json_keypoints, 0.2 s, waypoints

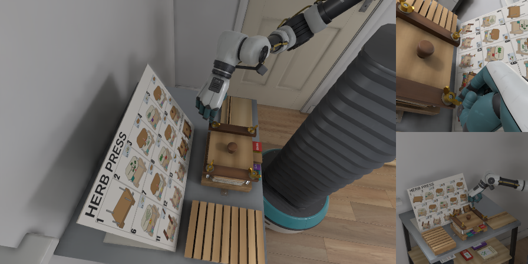R 486 -376 122, 2 -1 -100, 94 34 2, 0, tips 21 44 80, 16 55 126, 7 44 74, -10 41 66, -22 39 60. Base. Camera 841 -141 608, -46 -37 -80, -70 71 8
{"arm": {"points": [482.7, -375.2, 242.1, 476.2, -379.4, 121.9, 495.0, -372.7, 122.3], "thumb": [20.9, 43.8, 80.3], "index": [16.0, 54.9, 126.4], "middle": [6.5, 43.6, 74.4], "ring": [-10.0, 40.5, 66.2], "little": [-22.5, 38.6, 60.1]}, "base": [0.0, 0.0, 0.000]}

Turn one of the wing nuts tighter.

{"arm": {"points": [478.6, -374.9, 242.6, 470.9, -379.4, 122.5, 489.7, -372.5, 122.7], "thumb": [21.3, 44.2, 80.2], "index": [22.0, 25.9, 114.4], "middle": [6.5, 43.0, 75.0], "ring": [-10.0, 40.1, 66.8], "little": [-22.5, 38.6, 60.2]}, "base": [0.0, 0.1, 0.000]}
